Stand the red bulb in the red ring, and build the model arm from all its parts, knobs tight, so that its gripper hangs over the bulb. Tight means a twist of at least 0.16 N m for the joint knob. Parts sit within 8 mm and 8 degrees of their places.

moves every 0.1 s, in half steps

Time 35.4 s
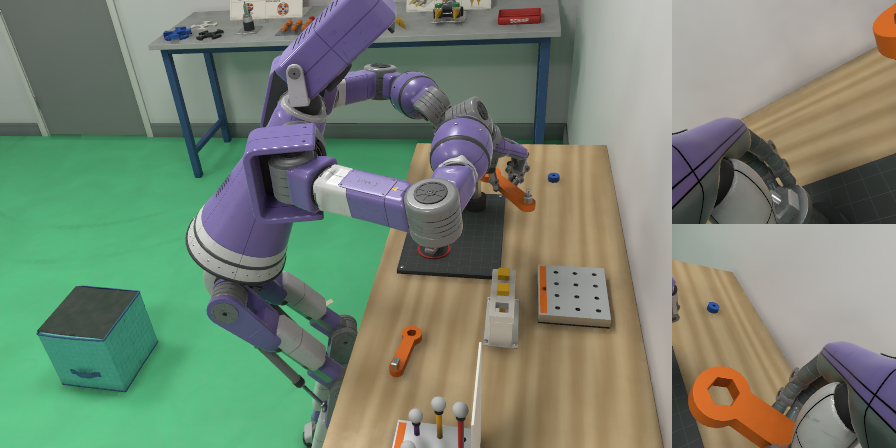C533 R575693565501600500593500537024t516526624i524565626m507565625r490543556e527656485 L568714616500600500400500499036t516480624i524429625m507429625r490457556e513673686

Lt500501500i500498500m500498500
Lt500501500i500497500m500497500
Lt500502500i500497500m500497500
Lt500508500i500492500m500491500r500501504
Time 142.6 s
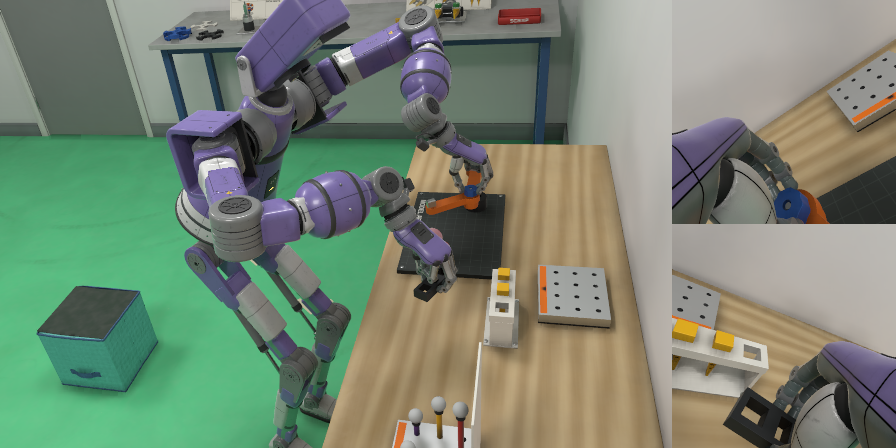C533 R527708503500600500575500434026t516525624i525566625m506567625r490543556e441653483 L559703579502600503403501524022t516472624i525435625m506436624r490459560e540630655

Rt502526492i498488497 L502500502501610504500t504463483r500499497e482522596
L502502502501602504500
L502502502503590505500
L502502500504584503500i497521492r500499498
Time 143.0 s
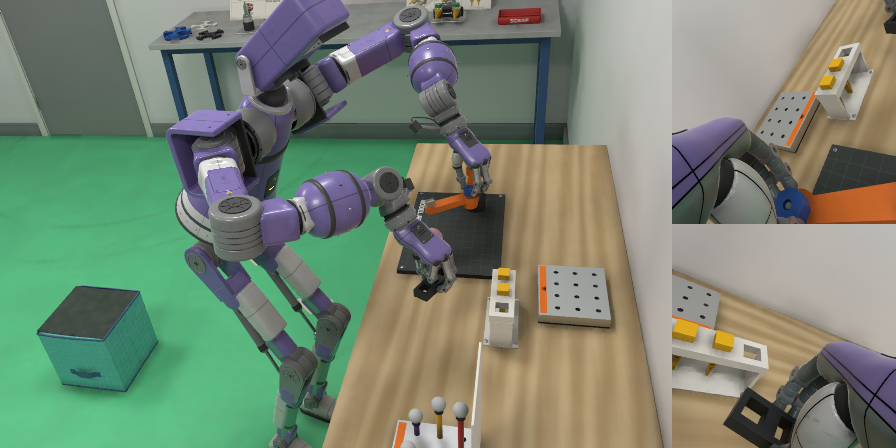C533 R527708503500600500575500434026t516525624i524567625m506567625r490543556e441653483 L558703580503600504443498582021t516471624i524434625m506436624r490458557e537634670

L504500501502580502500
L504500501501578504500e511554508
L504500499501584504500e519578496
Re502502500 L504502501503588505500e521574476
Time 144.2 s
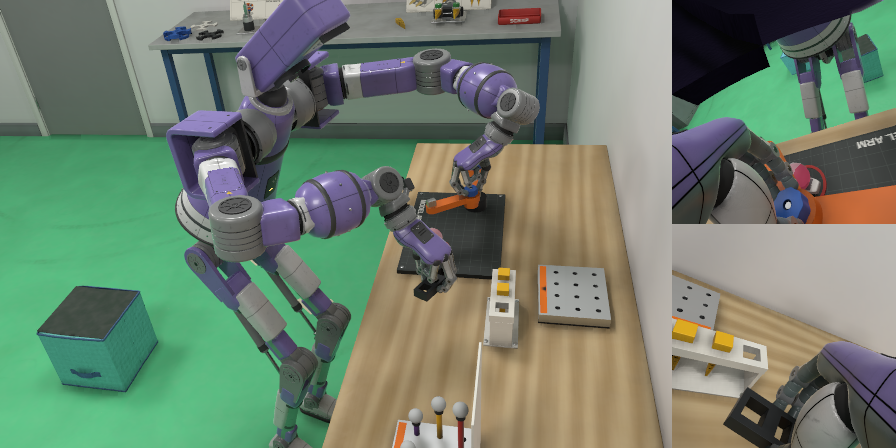C533 R527708503500600500575499434026t516525624i524567625m506567625r490543556e442653483 L559703579502600502600497505022t516472624i525434625m506436624r490458556e545652637

L500502500504592501500t500501500i500499500m500499500e486474426
L502500500504550499500t500501500i500498500m500498500
L502500502502516498500t500501499i500498500m500498500
L502498502500504498500t500502500i500498500m500497500
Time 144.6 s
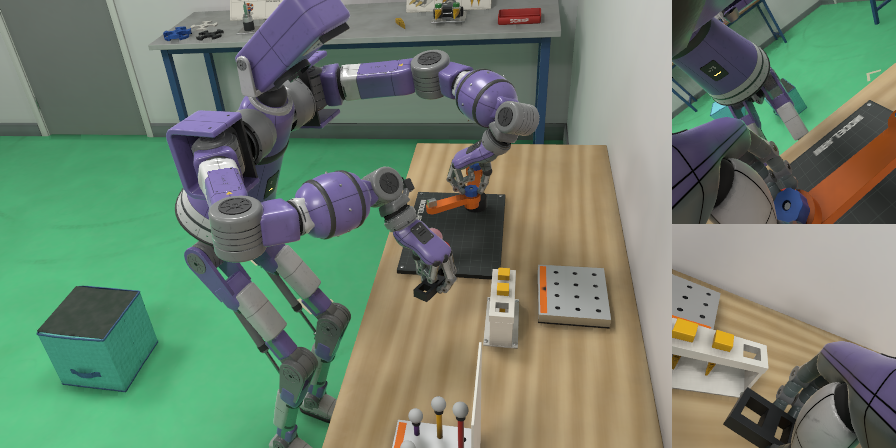C533 R527708503500600500575500434026t516525624i524567625m506567625r490543556e442653483 L559703579503600503593498463027t516475624i525432625m506434625r490458556e544649627

L500498500500482500500t500508500i500493500m500492500r500501503
L500498498498442498500t500506500i499495500m500490500r500501505
L502498500496408497500m501494500r500501505e509500575
L501498504496394497500t499500500m501499500r500501506
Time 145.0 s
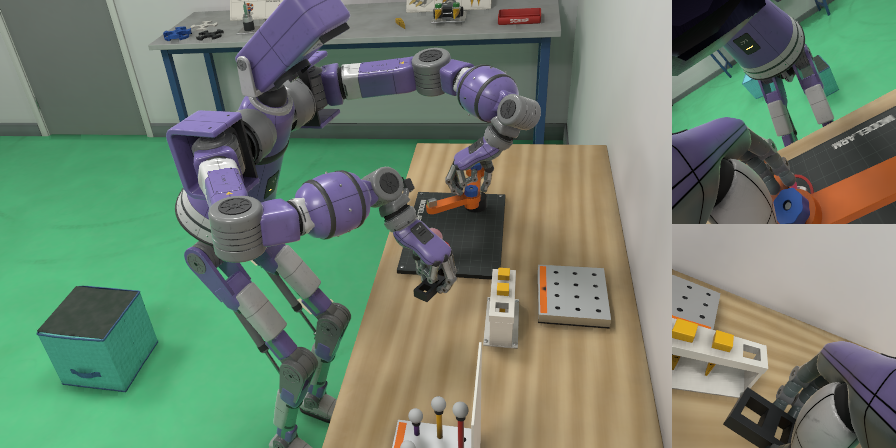C533 R527708502500600500575500434026t516525624i524567625m506567625r490543556e441653483 L559702579504600503600496497041t515481624i524426625m506424625r490459560e545649634

L500496502496392497500r500501505
L498498500496392497500t500499500r500501504
L500498500495392497500
L500498502495390497500r500500501e481486604
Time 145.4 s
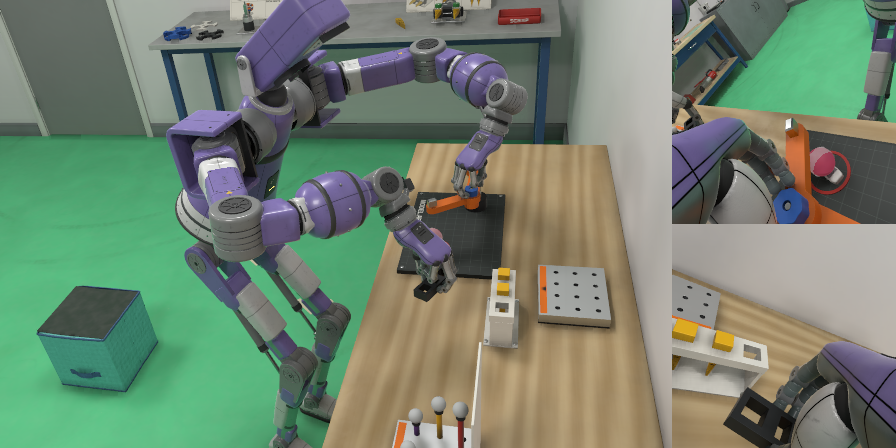C533 R527708503500600500575500434026t516525624i524567625m506567625r490543556e441653483 L559702579504600505573494568039t515480624i524426625m507426625r490460565e544649655

L500496502495394497500
Rt501526492i498487496 L498496502495396497500
L498498500493400496500e473468562
L498498500495408497500
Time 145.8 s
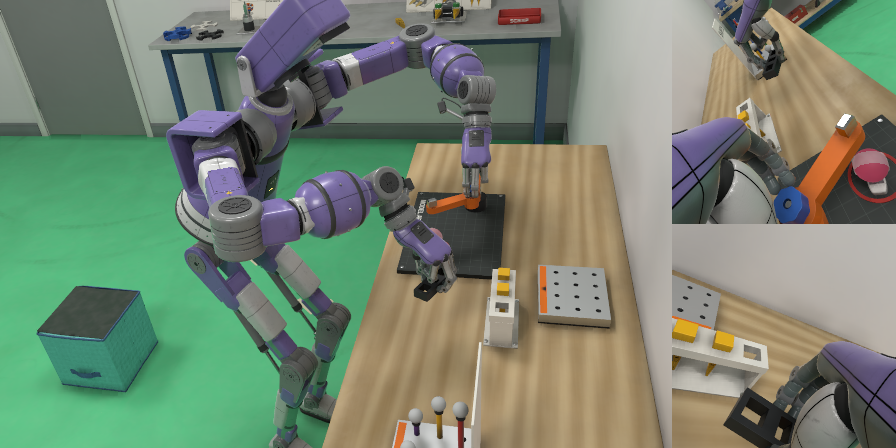C533 R527708503500600500575500434026t516525624i524567625m506567625r490543556e441653483 L559702580503600505517495598039t515480624i524426625m507426625r490460566e539644671

L498498500495414497500
L496500499496416499500e494488509
L498500500496416499500
L500500500496414497500
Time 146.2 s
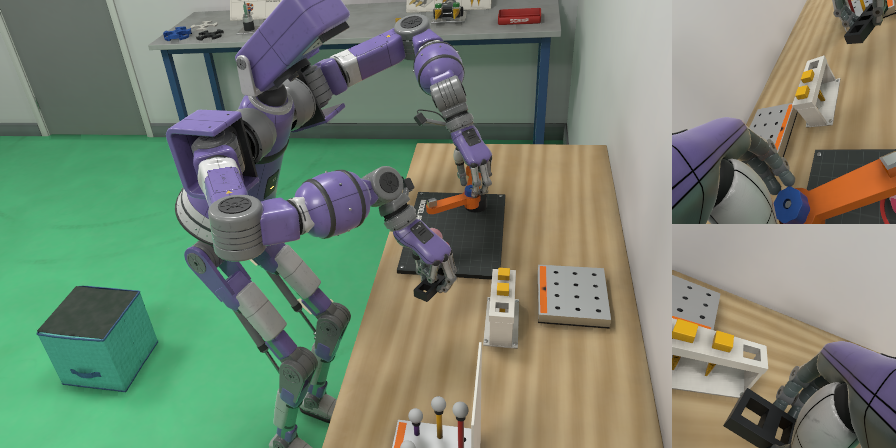C533 R527708503500600500575500434026t515525624i524567625m506567625r490543556e441653483 L559702580502600504450498586039t515480624i524426625m507426625r490460566e538640673

L500500498497406495500
L498498498497396495500e519482428
L498500498497392495500
L500500498499392496500e518482400
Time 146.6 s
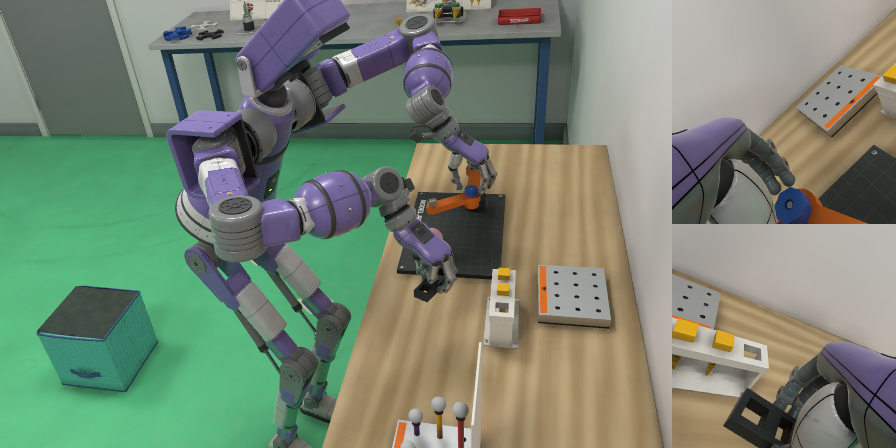C533 R527708503500600500575500434026t515525624i524567625m506567625r490543556e442653483 L559702580502600502405501533039t515480624i524426625m507426625r490460566e541637661

L500500498498392498500
L498500498498390498500e508496391
L498504500500390498500e500494398
L496502499500392498500e486472397
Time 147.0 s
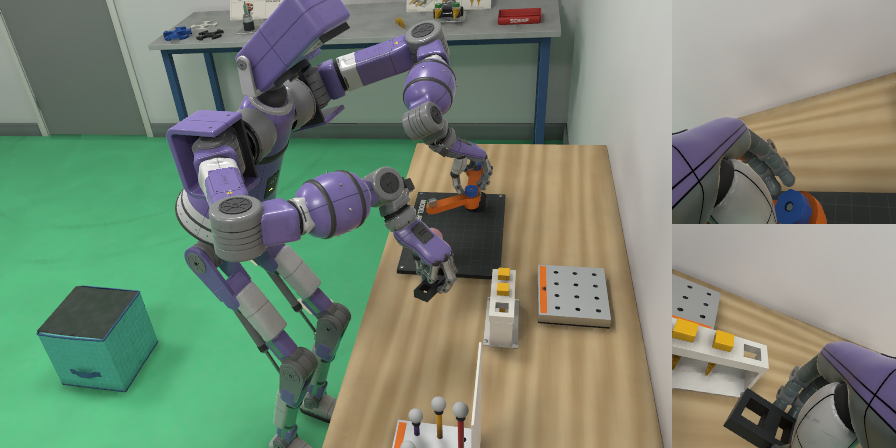C533 R527708503500600500575500434026t515525624i524567625m506567625r490543556e442653483 L559702579502600501406503467039t515480624i524426625m507426625r490460566e543636640

L498502500498392498500e479466404
L498500498498402498500t500497501i500504500m500502501e477472420
L500502498500438498500t500496501i500505500m500504501
Lt500496500i500505500m500504500
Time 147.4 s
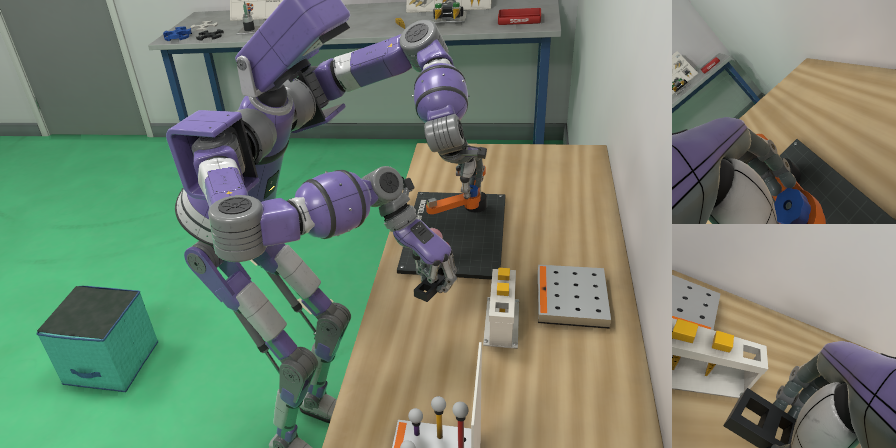C533 R527708503500600500575500434026t515525624i524567625m506567625r490543556e442653483 L559702579503600502453503412035t515478625i524430625m507427626r490460566e539630625

Lt500494500i500506500m500506500
Lt500494500i500505500m500506500
L498500500i500506500
Lt500501500i499500500m500506500
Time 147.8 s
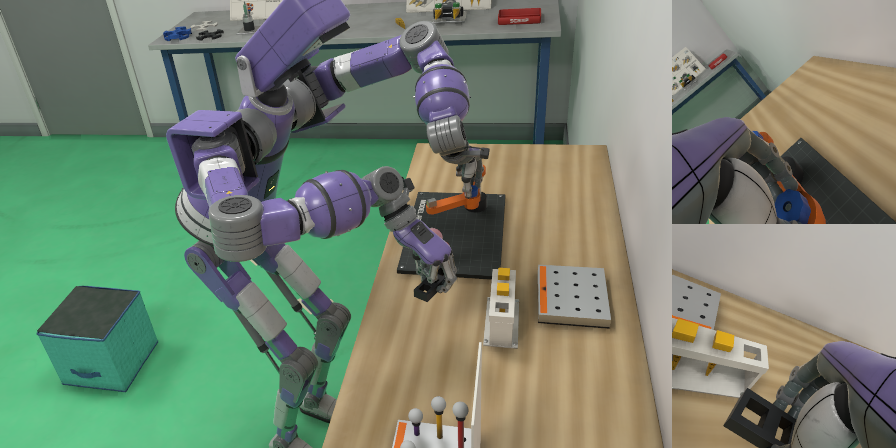C533 R527708503500600500575500434026t515525624i524567625m506567625r490543556e442653483 L559702579503600503455504411026t515474625i525434626m507433626r490460566e539631624

Lt500489497i499506498m499505498
Lt502473491i498514496m499511495r500500497
L500502500500526502500t504463484i497519493m499515492e498486512
L500500500502566502500t503470489i497515495m500513494r500500497
L500500502502594502500i497516495r500500497
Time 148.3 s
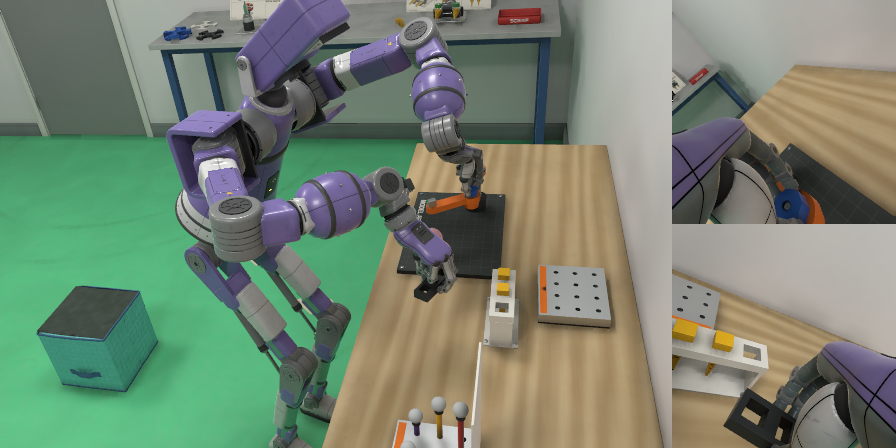C533 R527708502500600500575500434026t515525624i524567625m506567625r490543556e442653483 L559703579503600502437504422022t515472624i524435626m506435625r490460563e539628627

L500500502504604503500t503469488i497517494m500514494e504482572
L502500502504602503500t503465485i497519493m499516493r500500497
L500500502503606505500t504462483i497521492m499518492r500499497e506510599
Rt503526491 L502500502501604504500t504460482i497522492
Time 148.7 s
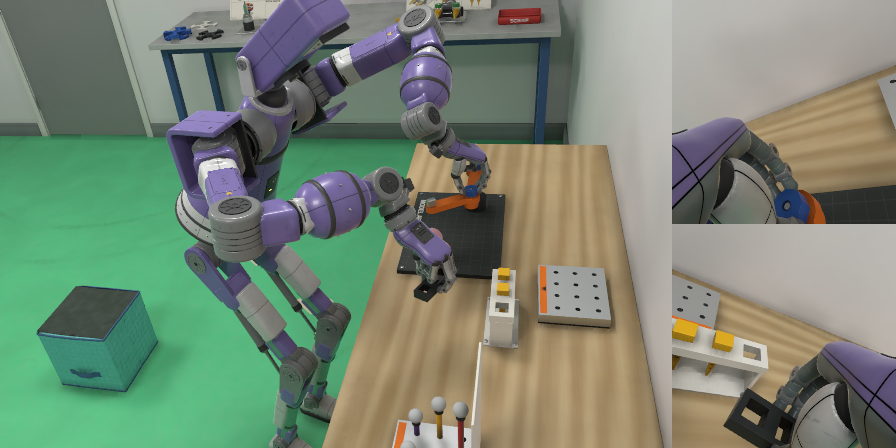C533 R527708502500600500575500434026t515525624i524567625m506567625r490543556e441653483 L558703579502600503401503486022t516471624i525435625m505435625r490460559e540627644

L502500502502602502500i496522492r500499498
L502500502502604502500m500518492r500499498
L502500502503606505500e488540598
L504500503503602505500
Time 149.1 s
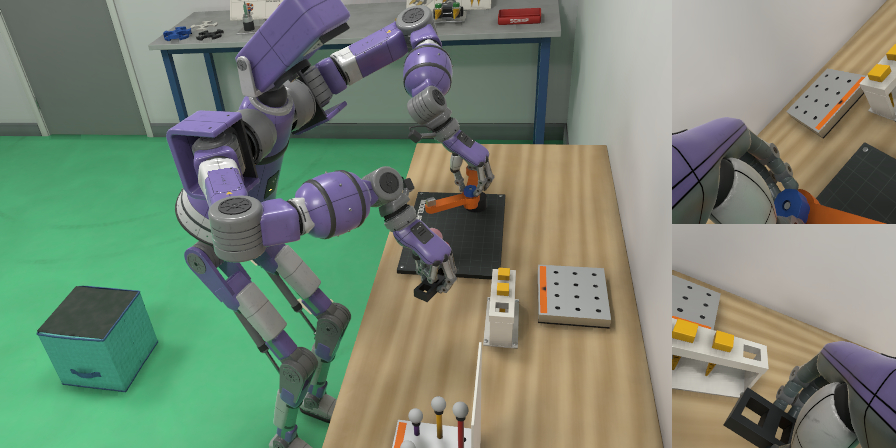C533 R527708503500600500575500434026t515526624i524567625m506567625r490543556e441653483 L558703579502600504418500558021t516471624i525435626m506435625r490458557e539633665

L504502503501592504500r500499499
L504502501502588502500
L504502501502582502500
L504500501501578504500e507538504
